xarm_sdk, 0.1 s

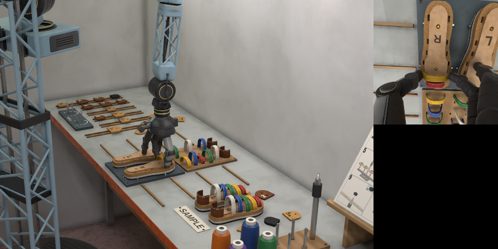R 270 -426 63, 0 0 -100, 42 91 0, 58, tips 0 -42 175, 30 96 175, 0 39 178, -30 95 176. Base. Camera -1354 -1748 1020, 75 56 -36, 60 -80 1
arm.set_servo_cartesian([270.1, -426.1, 62.8, 179.8, -0.1, 155.4])
arm.set_gripper_position(323)
arm.move_thumb(0.0, -41.7, 175.5)
arm.move_index(30.3, 96.0, 175.5)
arm.move_middle(0.0, 39.5, 177.7)
arm.move_ring(-30.3, 95.5, 175.7)
base.move(0.0, 0.0, 0.0)

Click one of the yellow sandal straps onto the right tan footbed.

arm.set_servo_cartesian([270.2, -426.2, 52.5, 179.8, -0.1, 155.4])
arm.set_gripper_position(240)
arm.move_thumb(0.0, -5.6, 163.6)
arm.move_index(30.3, 95.6, 175.5)
arm.move_middle(0.0, -13.0, 154.7)
